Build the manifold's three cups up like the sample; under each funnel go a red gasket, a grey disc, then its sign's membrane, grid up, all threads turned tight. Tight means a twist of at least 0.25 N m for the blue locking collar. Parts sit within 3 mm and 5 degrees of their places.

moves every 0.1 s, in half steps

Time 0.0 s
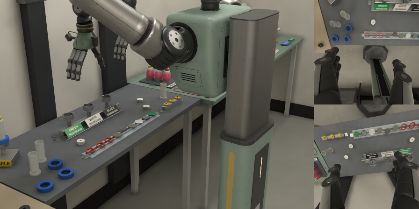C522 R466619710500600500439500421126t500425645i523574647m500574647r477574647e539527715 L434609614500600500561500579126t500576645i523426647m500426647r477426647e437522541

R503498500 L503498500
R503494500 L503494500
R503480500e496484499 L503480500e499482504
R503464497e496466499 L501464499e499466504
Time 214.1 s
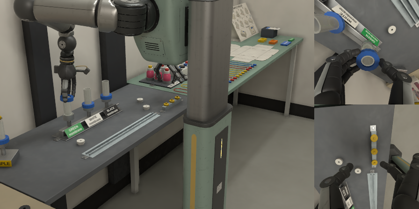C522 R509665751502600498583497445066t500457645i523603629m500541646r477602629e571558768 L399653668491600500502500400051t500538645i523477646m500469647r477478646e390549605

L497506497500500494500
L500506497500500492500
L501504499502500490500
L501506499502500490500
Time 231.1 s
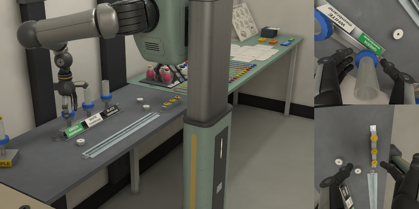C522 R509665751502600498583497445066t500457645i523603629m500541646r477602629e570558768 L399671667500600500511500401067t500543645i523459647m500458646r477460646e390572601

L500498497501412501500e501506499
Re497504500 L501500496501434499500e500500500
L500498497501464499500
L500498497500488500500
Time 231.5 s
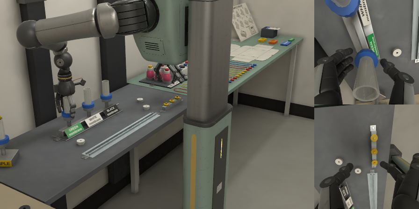C522 R509665751502600498583497445066t500457645i523603629m500541646r477602629e571558768 L399671667500600500557500418067t500543645i523459647m500458646r477460646e390572600

hold
hold
Lt500498500i500502500m500502500r500502500
L501498496500502500500t500494500i500505500m500505500r500505500
Lt500491500i500508500m500509500r500509500
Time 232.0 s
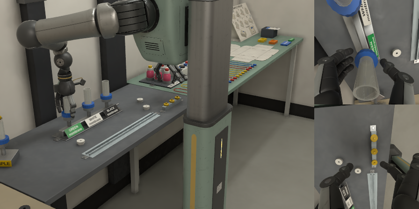C522 R509665751502600498583497445066t500457645i523603629m500541646r477602629e571558768 L399671667500600500558500418064t500542645i523460647m500460646r477461646e390572601

Lt500489500i500511500m500511500r500511500
Lt500499500i500500499m500501500r500499500
L501498499500506500500t500497500i500500499m500502500r500499500
L501498499500528500500t500489498i500502499m500506499r500502499
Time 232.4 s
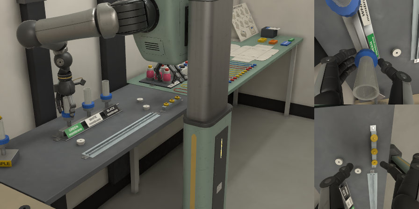C522 R509665751502600498583497445066t500457645i523603629m500541646r477602629e571558768 L399671668500600500556500417056t500537645i523466646m500463647r477466646e390572601

L500500497500552500500t500480495i500509499m500511498r500509499
L500500497500578500500m500511498e498482507
L499498499500598500500t500479494i500510498m500517497r500510498
L499498501500604500500t500479495i500508499m500519497r500511498
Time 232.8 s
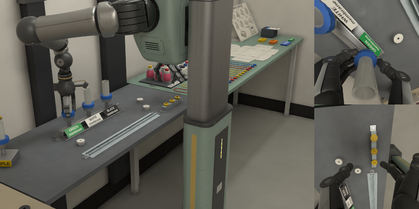C522 R509665751502600498583498445066t500457645i523603629m500541646r477602629e570558768 L399671667500600500504499400052t500533644i523472646m500463647r477470646e390569602

L499498501501606499500e498474513
L499498501501606499500i500506499
L499498501500608500500t500478494i500505499m500517497r500509499
L500498503501608501500
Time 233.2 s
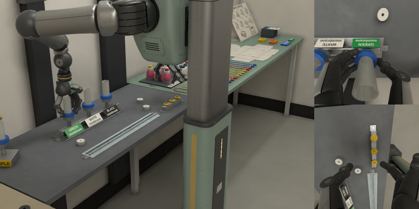C522 R509665751502600498583497445066t500457645i523603629m500541646r477602629e571558768 L399671667500600500430500428052t500534644i523474646m500464647r477471646e390564604

L501498501500608500500e503476517
Re496500501 L501496501500606500500
L503498503500606500500e504470521
L503496503500606500500
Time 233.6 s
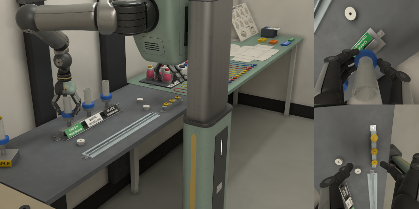C522 R509665751502600498583497445066t500457645i523603629m500541646r477602629e571558768 L399671667500600500400500501052t500534644i523474646m500464647r477471646e390558607

L504496501500608500500
L504498501501608499500e501492507
Re494498503 L506498500501608499500e500500503
L506496500500608500500e500504503
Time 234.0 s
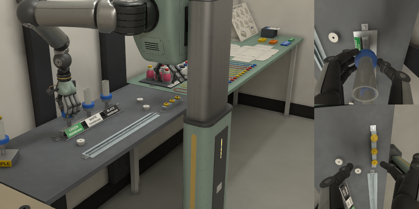C522 R509665751502600498583497445066t500457645i523603629m500541646r477602629e571558768 L398671668500600500432500574052t500534644i523474646m500464647r477471646e390555608

L507498499500606500500
L506498497500606500500e500500503
L506496497500606500500e500504500
L506498494500608500500e500504500
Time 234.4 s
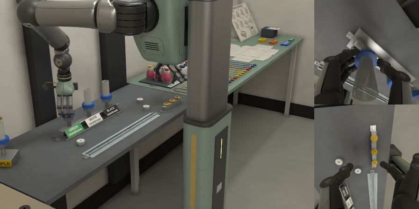C522 R509665751502600498583497445066t500457645i523603629m500541646r477602629e571558768 L399671668500600500506500600052t500534644i523474646m500464647r477471646e390555609

L506498494500608500500e501498504
L506498494499608499500e500502503
L504498493499606499500e499508499
L503496494500606500500e499504499
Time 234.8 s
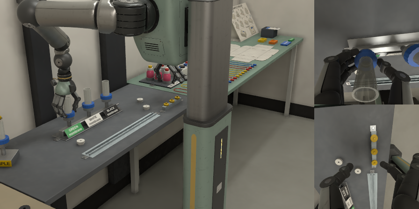C522 R510665751502600498583497445066t500457645i523603629m500541646r477602629e571558768 L399671668501600500577499564052t500534644i523474646m500464647r477471646e390555609

L502498493500604500500
L502498493499588501500
L499496493499566501500
L499496493500538500500
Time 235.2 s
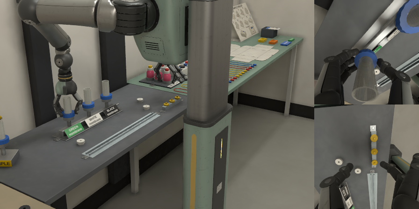C522 R510665751502600498583497445066t500457645i523603629m500541646r477602629e571558768 L400671668500600500600500503052t500534644i523474646m500464647r477471646e391553611

hold
hold
L497498494t500483496i500504499m500513498r500507498
L499498496500496500500t500494499i500501500m500504500r500502500
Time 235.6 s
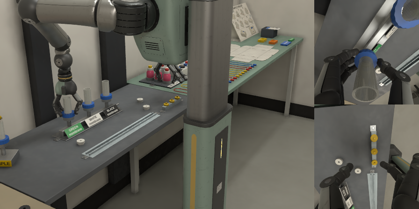C522 R509665751502600498583497445066t500457645i523603629m500541646r477602629e570558768 L400671668500600500600500497052t500534644i523474646m500464647r477471646e391552611

Lt500501500i500499500m500499500r500499500
hold
Li500499500m500499500r500499500
Lt500500499i500499500m500499500r500499500
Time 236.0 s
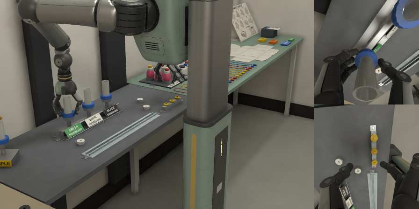C522 R509665751502600498583497445066t500457645i523603629m500541646r477602629e570558768 L399671668501600500600499499056t500536645i523472646m500463647r477470647e391552611

Lt500502500i500496500m500497500r500497500
L500500497500496500500t500506500i500490500m500494500r500491500
L500500497500478500500t500508500i500488500m500494500r500490500
L500498497501454501500m500496500
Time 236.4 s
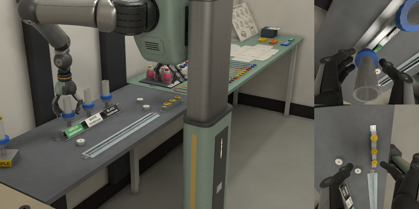C522 R509665751502600498583497445066t500457645i523603629m500541646r477602629e570558768 L399671668500600500599500511067t500542645i523463646m500457647r477462647e391553610

L503498497501426501500t500503501m500499500
L503498497500404500500m500501500
L501500499500396500500t500499500m500502500
L501500499500396500500i500499501
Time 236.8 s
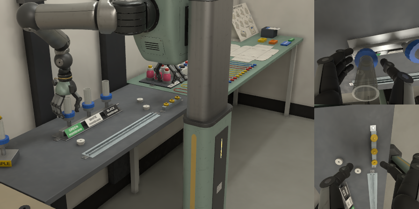C522 R509665751502600498583497445066t500457645i523603629m500541646r477602629e570558768 L399671668500600500568500573068t500543645i523460646m500458647r477460647e390558607

L500500497500394500500e499522487
L501498499501396501500
L501498499501396501500
L501500496500396500500
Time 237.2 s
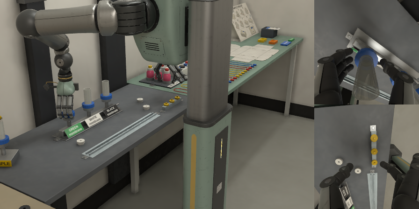C522 R510665751502600498583497445066t500457645i523603629m500541646r477602629e571558768 L399671668500600500495500600067t500543645i523459647m500458647r477460647e390564604

L500500497501394499500
L501498499501394501500e502520493
L503498497500394500500
L501498499500396500500
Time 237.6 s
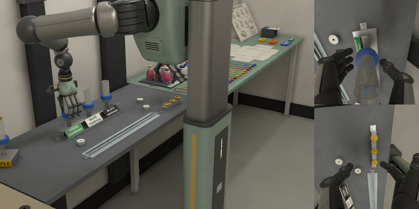C522 R509665751502600498583497445066t500457645i523603629m500541646r477602629e571558768 L399671668500600500425500566067t500543645i523459647m500458647r477460647e390569602

L500500497500394500500
L501500499500394500500
L501500499500396500500e501506501
L501500496500394500500e499490504
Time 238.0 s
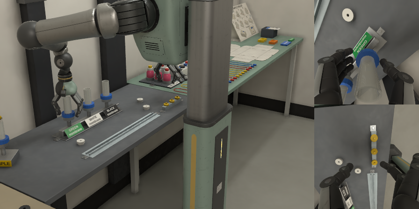C522 R509665751502600498583497445066t500457645i523603629m500541646r477602629e571558768 L399671668500600500400500491067t500543645i523459647m500458647r477460647e390573601

L501498499501394501500
L501498499500396500500e500498500
L500498497500394500500
L500498497500396500500e500498503
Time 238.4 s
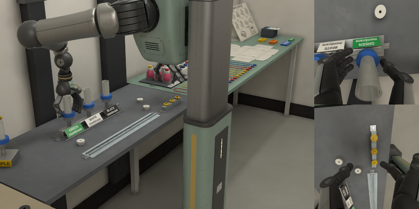C522 R509665751502600498583498445066t500457645i523603629m500541646r477602629e571558768 L399671668500600500437500422067t500543645i523459647m500458647r477460647e390572601

L501500496500396500500e500496503
L500498497501396501500
L501498499500396500500e500498503
L500500497500396500500
